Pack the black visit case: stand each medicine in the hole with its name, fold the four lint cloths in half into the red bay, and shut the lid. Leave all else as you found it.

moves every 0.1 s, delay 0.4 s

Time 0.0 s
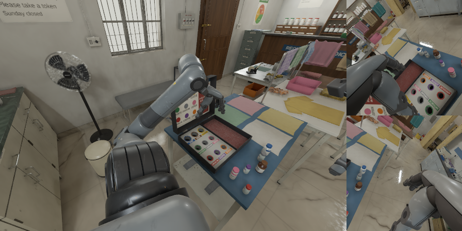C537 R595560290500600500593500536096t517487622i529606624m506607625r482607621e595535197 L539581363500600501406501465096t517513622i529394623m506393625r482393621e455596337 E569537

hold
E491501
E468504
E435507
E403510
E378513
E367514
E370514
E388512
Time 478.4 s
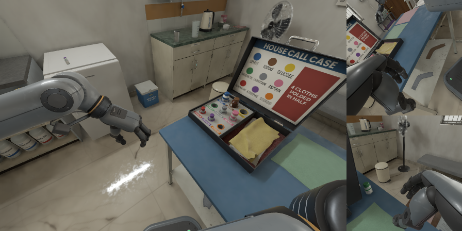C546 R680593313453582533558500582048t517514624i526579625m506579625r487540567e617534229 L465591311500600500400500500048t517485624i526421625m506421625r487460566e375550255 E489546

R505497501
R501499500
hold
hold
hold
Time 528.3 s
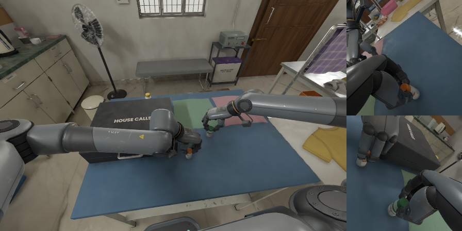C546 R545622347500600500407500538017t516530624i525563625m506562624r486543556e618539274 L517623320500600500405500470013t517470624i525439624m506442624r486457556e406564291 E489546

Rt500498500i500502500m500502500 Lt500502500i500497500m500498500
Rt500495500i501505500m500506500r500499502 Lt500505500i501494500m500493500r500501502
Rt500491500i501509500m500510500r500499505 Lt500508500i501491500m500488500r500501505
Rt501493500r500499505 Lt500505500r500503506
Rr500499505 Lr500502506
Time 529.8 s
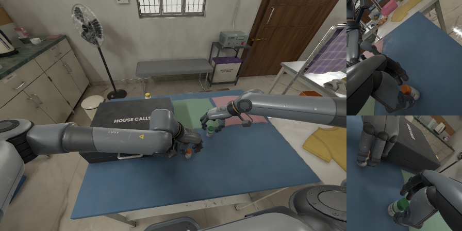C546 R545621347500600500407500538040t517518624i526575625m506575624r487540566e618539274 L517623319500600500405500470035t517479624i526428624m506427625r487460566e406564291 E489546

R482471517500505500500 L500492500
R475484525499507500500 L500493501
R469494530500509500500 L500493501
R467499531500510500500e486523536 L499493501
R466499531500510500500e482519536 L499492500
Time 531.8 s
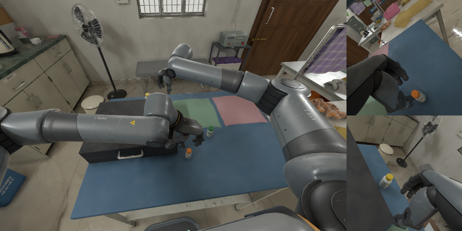C546 R487599398500600499441501580050t517514624i527579625m506580624r487540566e573556319 L515607318500600500405500470035t517479624i526428624m506427625r487460566e404555291 E489546

R465514517502505500500 L497494498
R479517510 L498495498
R493517503501501500500 L499497498
R501512501 L501498499
R502504501
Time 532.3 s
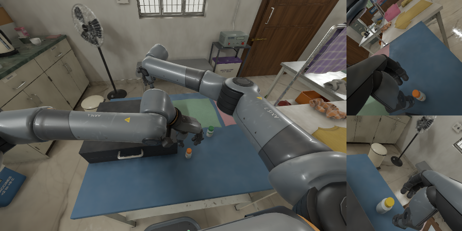C546 R465602408500600499450501587050t517514624i527579625m506580624r487540566e544556323 L513603317500600500405500470035t517479624i526428624m506427625r487460566e402553290 E489546

hold
hold
hold
hold
R500506500
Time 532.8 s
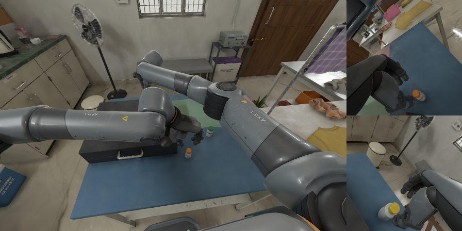C546 R462608410500600500452500588050t517514624i527579625m506580624r487540566e533559321 L513602316500600500405500470035t517479624i526428624m506427625r487460566e401552290 E489546

R500512500
R499518500
R499521500e496506498
R499517500
R500510500
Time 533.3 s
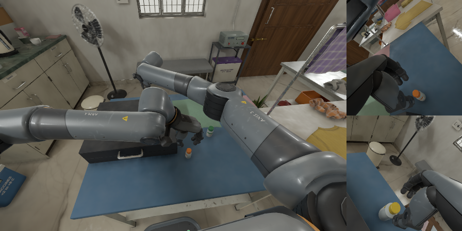C546 R462609410500600500452500588050t517514624i527579625m506580624r487540566e533559321 L513602316500600500405500470035t517479624i526428624m506427625r487460566e402552290 E489546

R500505499
hold
hold
hold
Rt500505500i500497500m500498500
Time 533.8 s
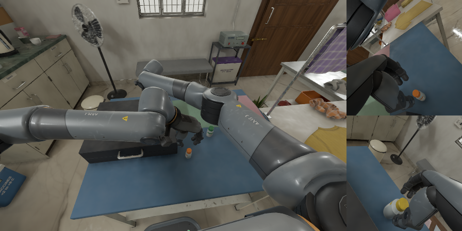C546 R462618410500600500452500588050t517514624i527579625m506580624r487540566e532562320 L513602316500600500405500470035t517479624i526428624m506427625r487460566e402552290 E489546

Rt500507500i500495500m500495500
hold
Rt500505500i500495500m500495500
R500500500t500504500i500495500m500496500
Rt500504500i500495500m500496500
Rt500504500i500495500m500496500
Rt500505499i500495500m500496500
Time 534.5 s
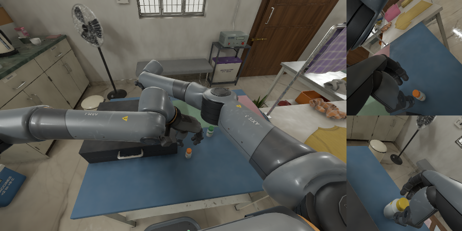C546 R461618410500600500452500588039t517520624i526575625m506576624r487540566e532563320 L513602316500600500405500470035t517479624i526428624m506427625r487460566e402552290 E489546

Rt500505499i500495500m500496500
Rt500504500i500495500m500496500
Rt500498500i500499500m500496500
Ri500501500m500496500
Ri500501500m500496500
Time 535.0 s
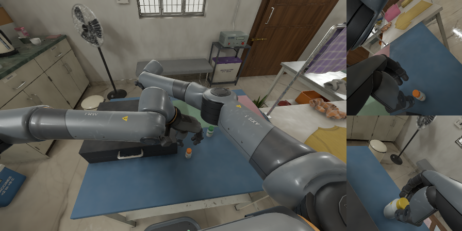C546 R461618410500600500452500588026t517526624i525567625m506569624r487540566e531563320 L513602316500600500405500470035t517479624i526428624m506427625r487460566e402552290 E489546

Rm500496500
Rt500502500i500499500m500501500
Rt500507499i500496499m500499499r500500499
Rt500508499m500498499r500500497
hold
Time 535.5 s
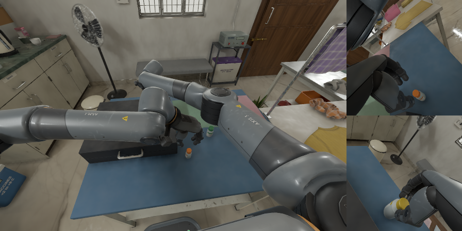C546 R461618410500600500452500588025t517525623i525566625m506564624r487540566e531563320 L513602316500600500405500470035t517479624i526428624m506427625r487460566e402552290 E489546

Rt501507498i500496499m500496498r500500497
Rt501509498i500495499m500495498r500500497
Rr500500497
Rt501510498i500494499m500494499r500500497
Rt501511497m500494498r500500497
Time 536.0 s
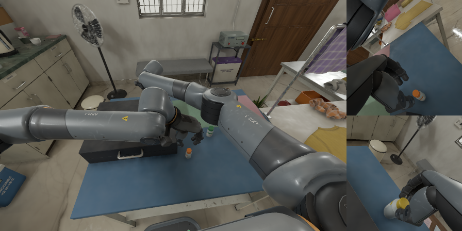C546 R461618410500600500452500588021t517527623i525565624m506564624r487540563e531563320 L513602316500600500405500470035t517479624i526428624m506427625r487460566e402552290 E489546

R500498500t501512497
R500488500r500501498
R500475500i499494498m500494498
R500463500t501513497r500501499
R501457499i499493498r500501499
R502454499t502515496i499492498m500493497r500501499
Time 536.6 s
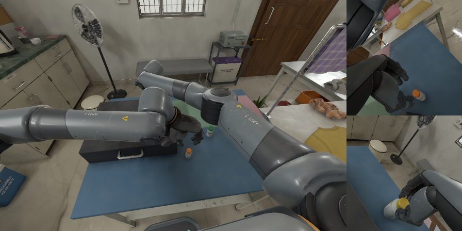C546 R461618410500600500452500588020t517527623i525564625m506563624r487540559e531562320 L513602316500600500405500470035t517479624i526428624m506427625r487460566e402552290 E489546

R506456498r500501499
R518466492500497500500e531483507
R531478486500494500500r500501500
R540490483500493500500
R543497482499493500500
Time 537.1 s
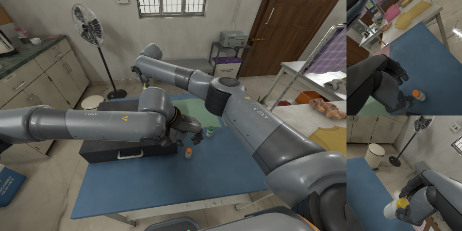C546 R462598410500600500452500588020t517528623i525564625m506563624r487542557e535554321 L513602316500600500405500470035t517479624i526428624m506427625r487460566e402552290 E489546

R543501482499493500500
R542501481499492500500
R542501481499492499500
R543500481499492499500
R543501481499492500500
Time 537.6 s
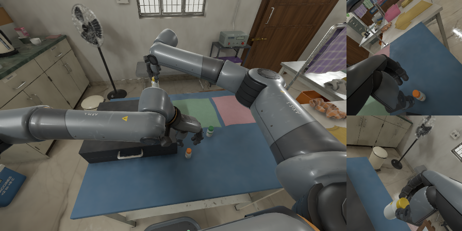C546 R478587403500600501444499583020t517528623i525564625m506563624r486543556e559551322 L513602316500600500405500470035t517479624i526428624m506427625r487460566e401552290 E489546

R543501482499493500500e539495480
R542501482499493500500e536491477
R542500482499492500500e533492476
R543501482499492500500 Le500497500
R541500483499493500500
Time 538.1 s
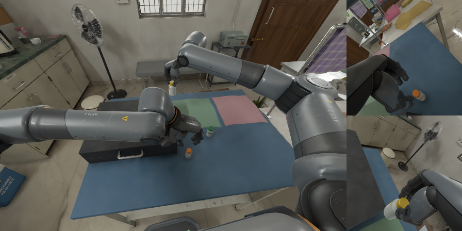C546 R501587393500600501432499574020t517528623i525564625m506563624r486543557e585552314 L513602316500600500405500470035t517479624i526428624m506427625r487460566e402552290 E489546

R532500486499494500500
R521501491499496500500
R509501496
hold
R500500500499500499500
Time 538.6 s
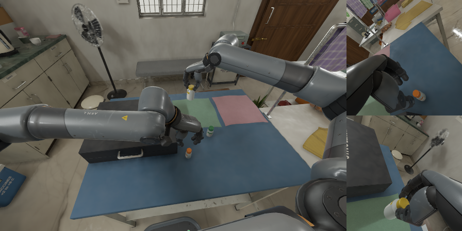C546 R524587383500600501423499564020t517528623i525564625m506563624r486543557e603547300 L513601316500600500405500470035t517479624i526428624m506427625r487460566e402551290 E489546

hold
hold
hold
R500497500e500499500 L500497500e500498500
R500492500e500495500 L500493500e501493500
